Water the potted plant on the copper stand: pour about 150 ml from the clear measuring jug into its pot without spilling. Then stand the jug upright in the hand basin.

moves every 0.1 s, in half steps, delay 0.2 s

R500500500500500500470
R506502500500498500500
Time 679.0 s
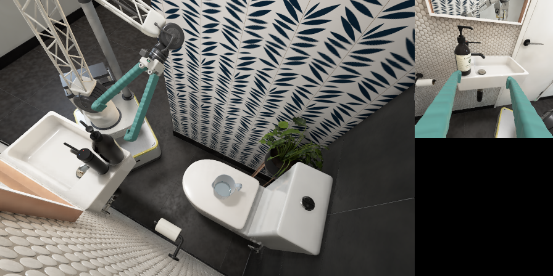C562 R412673354443550434425502566190e359562440

R513504498501496499500
R525508496506490497500
R542514493508484494500
R560522488511476491500
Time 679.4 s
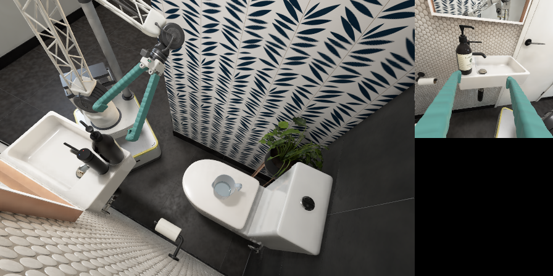C562 R416674354447552433422501563180e359562440

R572532485514470491500
R579538483514468491500
R583542479514466491500
R583544479514464491500
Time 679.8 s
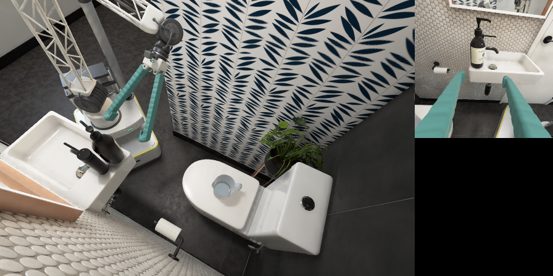C562 R432681350463560429411500546160e356562440

R580546482511464491500
R582548486508462491500
R580550490507462493500
R578548493505460494500
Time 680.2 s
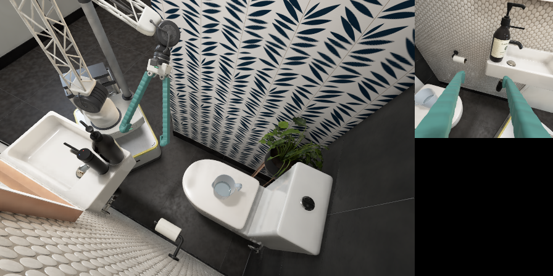C562 R447690347481566427403500526160e354561440

R578550493504460496500
R573548492503460497500
R570550489501460499500
R566548485501460499500
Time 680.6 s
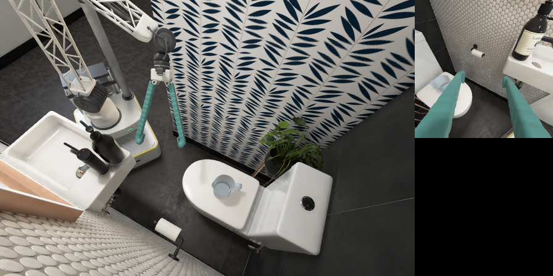C562 R463700345501568426400501499160e354561440

R562548481500460500500
R559546481500458500500
R556546481500458500500
R555544480499460501500
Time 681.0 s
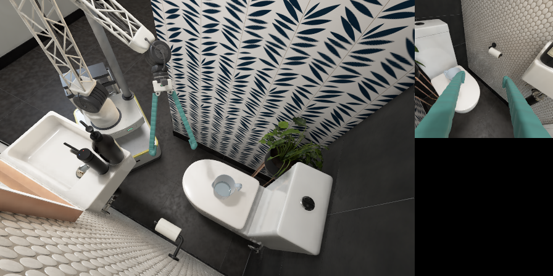C562 R477710341520567429404499472160e355562439

R553544478499460504500
R553542478499460504500
R550540479502460504500
R550540479500462506500
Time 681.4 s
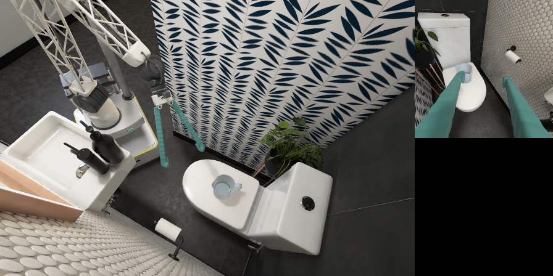C562 R488719337537568437416496446160e359562435

R549536477502462507500
R550536479502462507500
R547534479502462510500
R543530480502464510500
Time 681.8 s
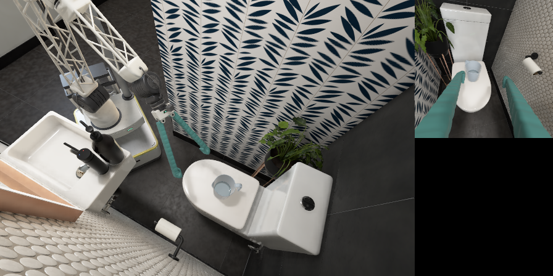C562 R499728332549571450434493425160e366563428

R542524482502468510500
R539524482502470510500
R543524480503468511500
R542524479503466514500
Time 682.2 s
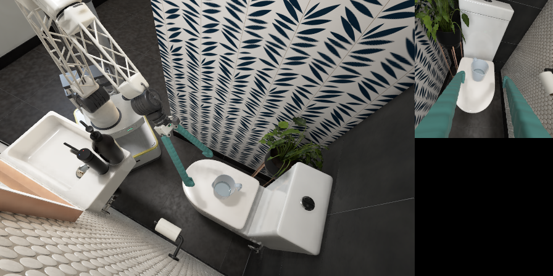C562 R508735328554576464456489411160e374566419

R539524476503466517500
R536524473503466517500
R532526472505466515500
R527528471508466515500
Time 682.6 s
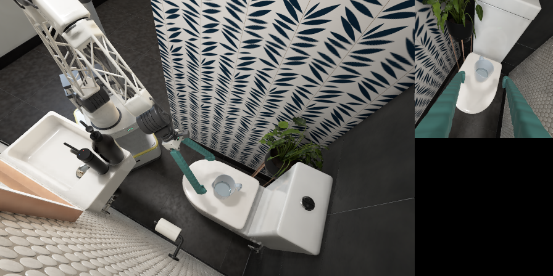C562 R516741323552583480480489403160e384571406

R523532470508468515500
R516534468509470514500
R509532473509474511500
R505528477509478508500
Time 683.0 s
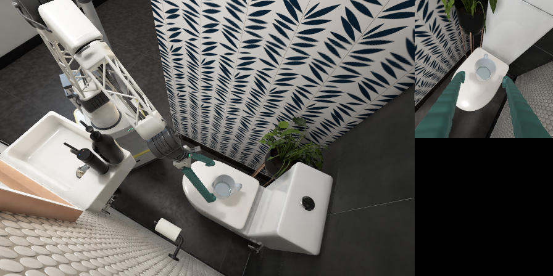C562 R521747317544590497506494400160e397579391

R502520486504486504500
R501512490503492503500
hold
R500504500
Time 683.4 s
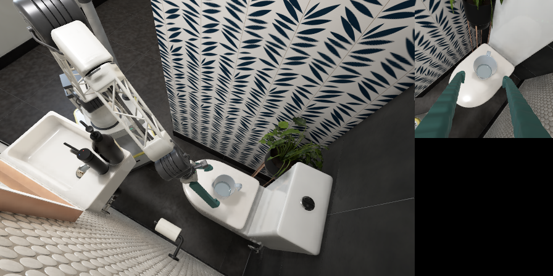C562 R522751313539592506518499402160e403584381

hold
hold
R504506501
R511518502
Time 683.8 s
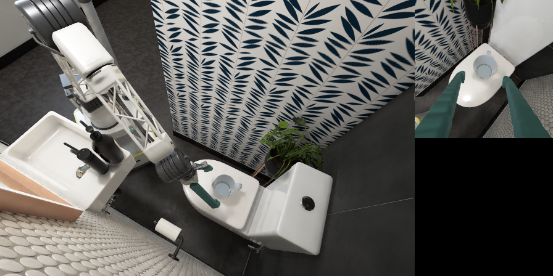C562 R522752313539592507518499402160e403585381

R524536503500498500500
R535550503500496500500
R543570504
R543584507499500499486
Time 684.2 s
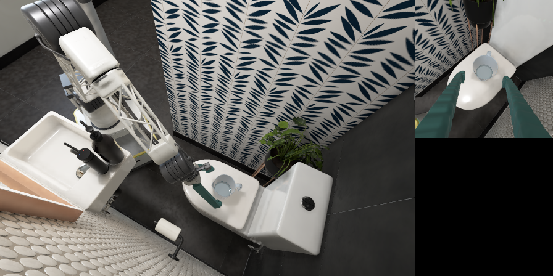C562 R526759314539592507519500402160e408588378

R538588509
R536582506
R531570505
R526556505
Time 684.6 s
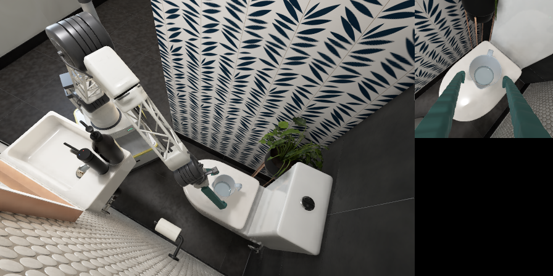C562 R535777315539592507520499402157e420597372

R516538504
R510526501
R504512501
hold
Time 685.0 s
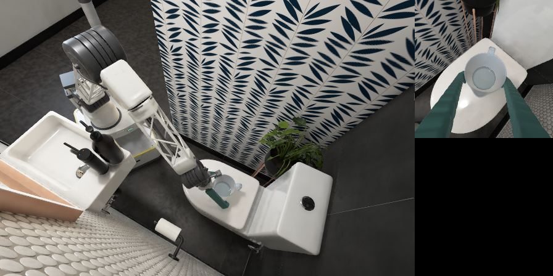C562 R539786316539592507519499402146e426602369

hold
R500498500500500500460
hold
hold
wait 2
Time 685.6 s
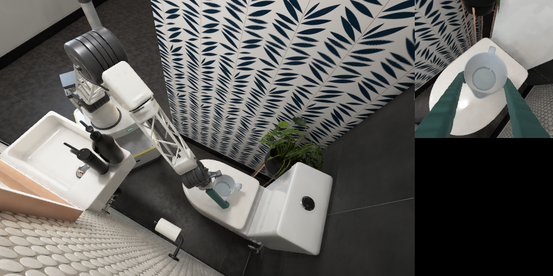C562 R539787316539592507519499402146e426602369

hold
hold
hold
hold
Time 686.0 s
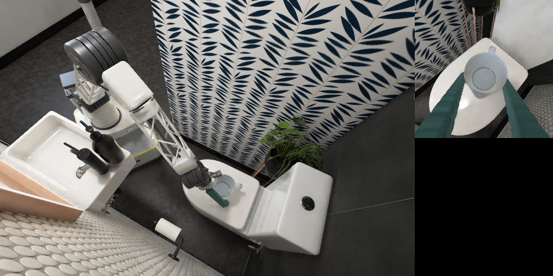C562 R539787316539592507519499402122e426602369

hold
hold
R500490500
R500478500
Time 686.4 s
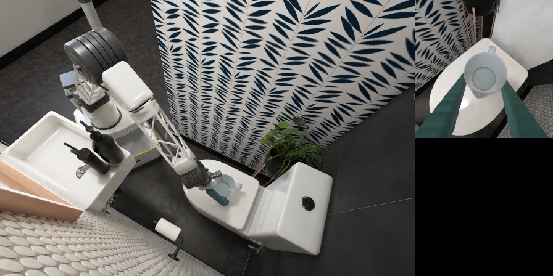C562 R539787316539592507519499402114e426602369

R500458500
R500448500
R499450499
R499466499
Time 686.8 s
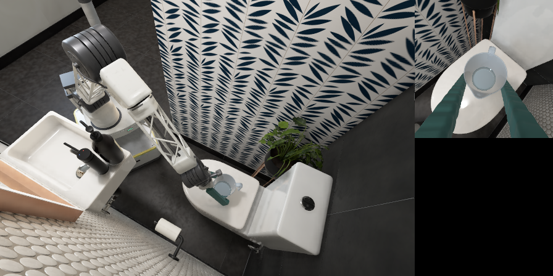C562 R539781316539592507519499402114e423599372

R500482500
R500494500
hold
hold
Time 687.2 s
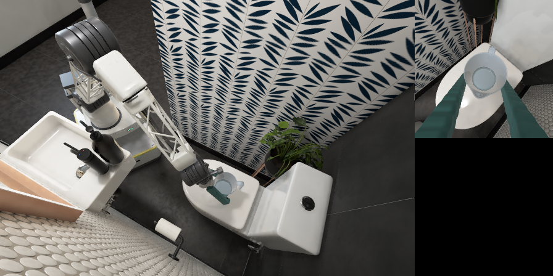C562 R539775316539592507519499402114e422597373

R501488499
R504476498501502499500
R508454497501504499500
R514434497501506499500
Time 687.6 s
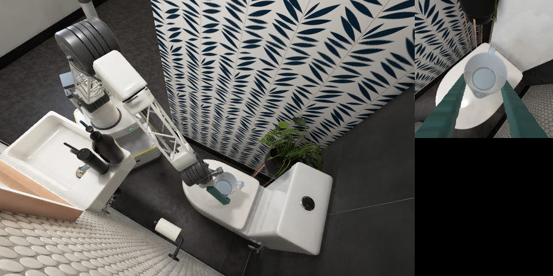C562 R539774316539592507519499402114e421597373

R518412495500508500500
R520398494499510499500
R518390492500510497500
R520390494501510496500
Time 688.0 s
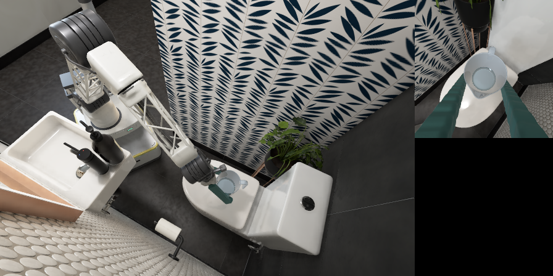C562 R543759315539592505514500401114e417592379

R521392492501510496500
R522392491500512494500
R522390491500512492500
R524390492500512489500
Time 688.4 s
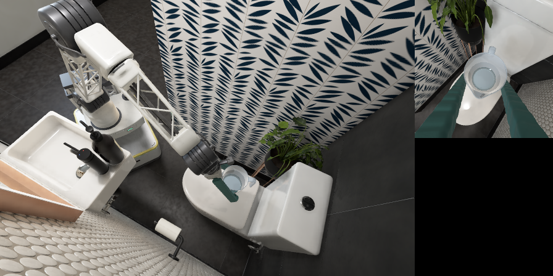C562 R547737313541591503506500400114e411587385

R525390491500512486500
R528392491498512484500
R529394492498512482500
R532394492498512479500
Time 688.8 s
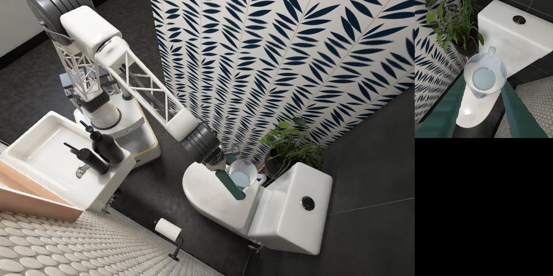C562 R552714311548588498497499400114e405582390

R535396489498512476500
R536398487498514473500
R541400489498514473500
R545400490498514473500
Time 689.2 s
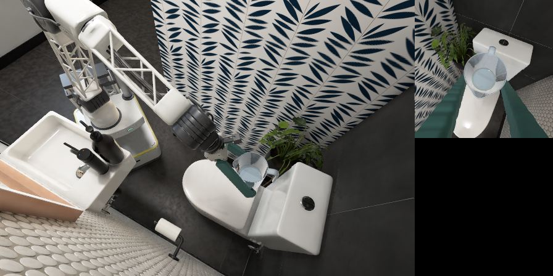C562 R559692309560580492488499401114e397577396

R551410493496514475500
R556414495496514472500
R565424501495516470500
R569438505493516472500
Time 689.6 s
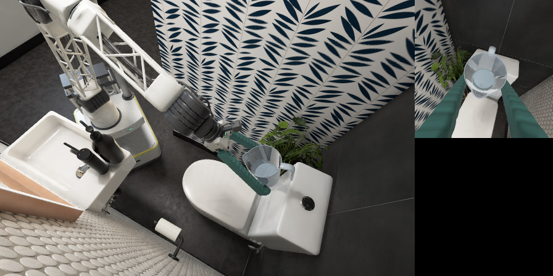C562 R570672307573567484478501403114e393574402

R574450509494516475500
R575462513495516476500
R577476514495516479500
R576484516494516483500
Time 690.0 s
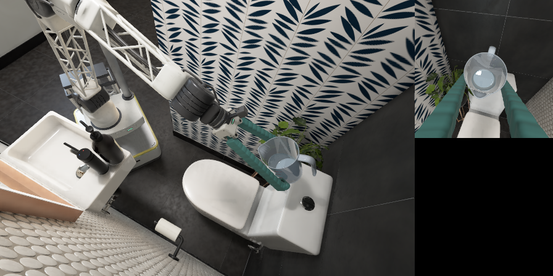C562 R585660308581551472466502406114e396574406

R574496517494516486500
R574500520495516487500
R572502523495516487500
R569508523495516490500
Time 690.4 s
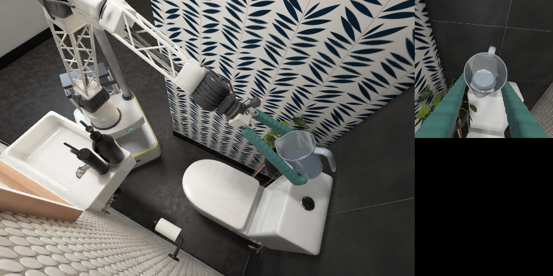C562 R600658311582540460455503411114e406577410

R566508523496516493500
R562512522496516493500
R560510521496516493500
R559514522496516493500
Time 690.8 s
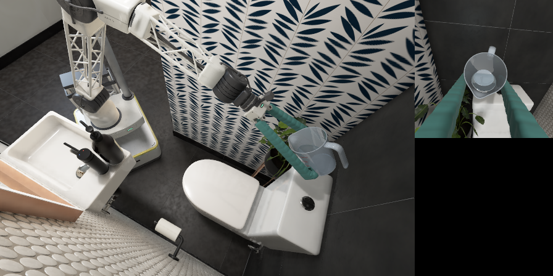C562 R614660316579534448444504417114e419582413

R554512521496514493500
R550510520496514493500
R540508516496512496500
R530506515496508496500
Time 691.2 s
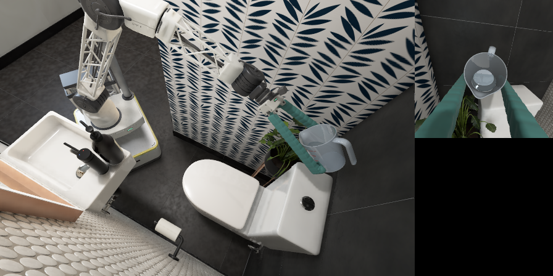C562 R626663320573529438435504424114e434590417

R520504511498504496500
R511500505500502497500
R504500501
R500498500
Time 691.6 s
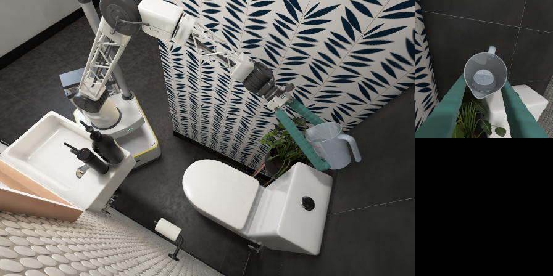C562 R632665323570526434430504428114e440594420

hold
hold
hold
hold
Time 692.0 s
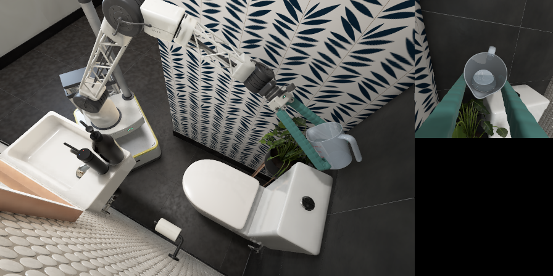C562 R633665323570526434431504428114e440594420

hold
R499496499
hold
hold
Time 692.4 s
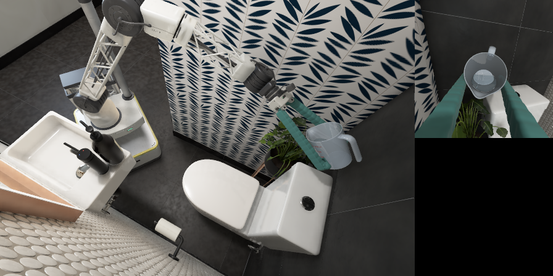C562 R633665323570526434430504428114e440594419

hold
hold
hold
hold
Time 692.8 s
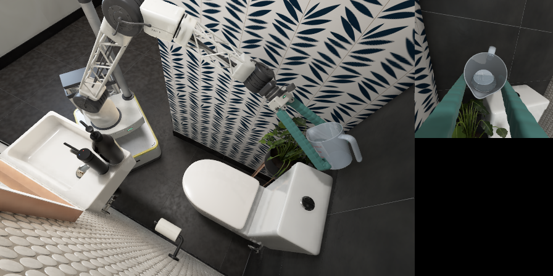C562 R633665323570526434430504428114e440594419

hold
hold
hold
R499496501496500499500
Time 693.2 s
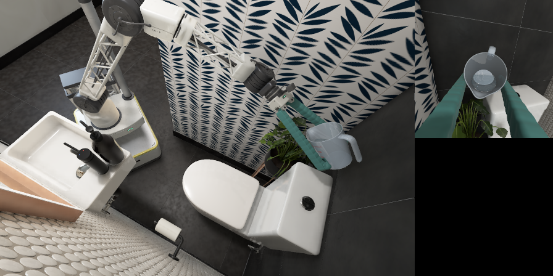C562 R633665323570526434430504428114e440594419

R499496501493500496500
R500498500491500492500
R501498499491500489500
R499498499491500489500
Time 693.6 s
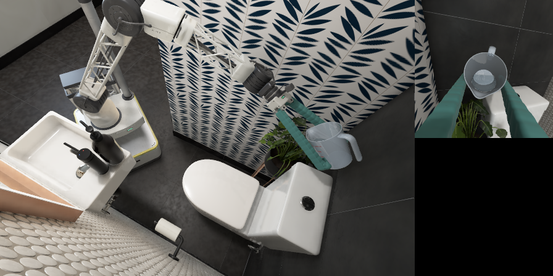C562 R633665323571522433431503428114e441595420

R500496500491502489500
R499498501490502490500
R499498501490500490500
R499498501490500490500
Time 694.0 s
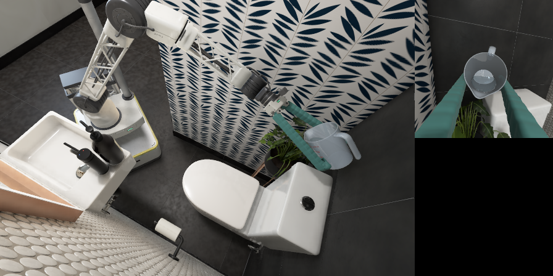C562 R633665322572510431431504428114e444597420

R500498500493500490500
R500498500496500493500
R499498501497500497500
R497498500499500499500
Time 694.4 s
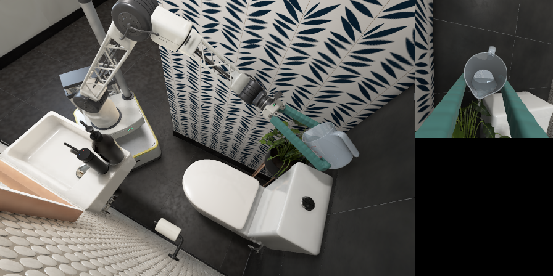C562 R633665323572502431431504428114e447599419

R497498500499500499500
R499498499499500499500
R500498500499500499500
R500496500499500499500
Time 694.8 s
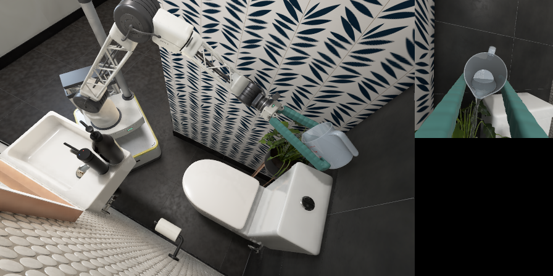C562 R633665323573499431431504427114e448600419

R499492501497500497500
R499492501
R500490500499500499500
R499490499499500499500
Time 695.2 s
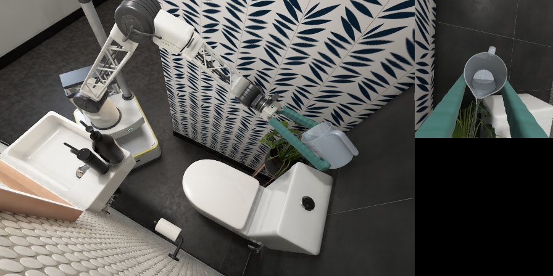C562 R633664323573497431431504427114e448600419

R497490500497500497500
R497490500
R500490500500500497500
R500490500500500497500
